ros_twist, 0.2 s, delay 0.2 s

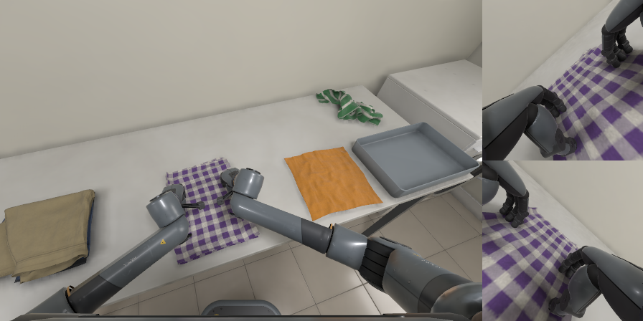R 524 40 817, 1 1 -100, 90 44 1, 52, tips 17 13 124, 27 81 125, 6 81 124, -16 81 121. L 466 212 817, 0 3 -100, -96 -28 -1, 52, tips 17 -13 124, 27 -81 125, 6 -81 125, -16 -81 121. Base. Head 0 52. Camera 123 0 1504, 62 0 -78, 0 -100 0

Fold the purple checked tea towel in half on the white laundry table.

right_twist: {linear: {x: 0.001, y: 0.004, z: 0.007}, angular: {x: 0.00, y: 0.00, z: 0.00}}
right_gripper: {position: 0.043}
right_thumb: {thumb_x: 0.000, thumb_y: 0.038, thumb_z: -0.005}
right_index: {index_x: 0.000, index_y: -0.025, index_z: -0.005}
right_middle: {middle_x: 0.000, middle_y: -0.013, middle_z: -0.006}
right_ring: {ring_x: 0.005, ring_y: -0.020, ring_z: 0.000}
left_twist: {linear: {x: 0.000, y: 0.000, z: 0.000}, angular: {x: 0.00, y: 0.00, z: 0.00}}
left_gripper: {position: 0.042}
left_thumb: {thumb_x: -0.003, thumb_y: -0.034, thumb_z: -0.003}
left_index: {index_x: 0.000, index_y: 0.024, index_z: 0.000}
left_middle: {middle_x: 0.000, middle_y: 0.011, middle_z: -0.001}
left_ring: {ring_x: 0.000, ring_y: 0.012, ring_z: 0.000}
cmd_vel: {linear: {x: 0.000, y: 0.000}, angular: {z: 0.00}}
head: {pan: 0.00, tilt: 0.00}
